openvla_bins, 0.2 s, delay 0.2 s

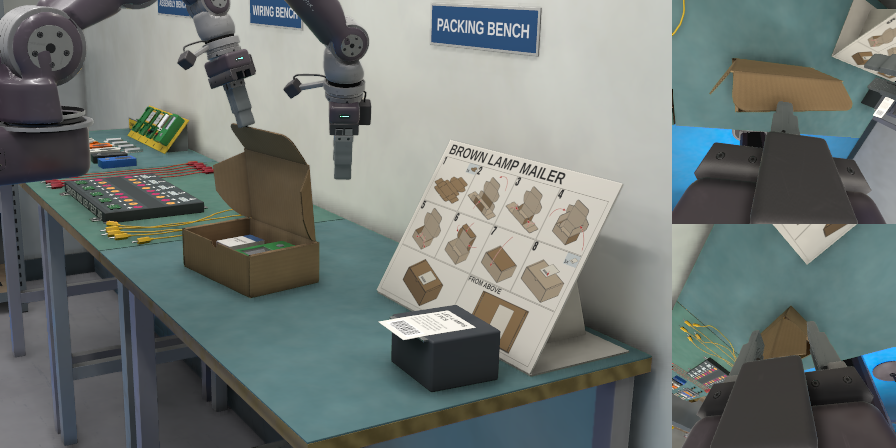R 11 -106 1657, -2 88 48, 2 48 -88, 63. L -169 -194 1769, 29 95 13, 54 -5 -84, 0. Base. Camera 546, 0 -97 -25

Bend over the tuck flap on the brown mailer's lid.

128 128 128 128 128 128 172 126 148 132 128 128 128 0 128 128 128
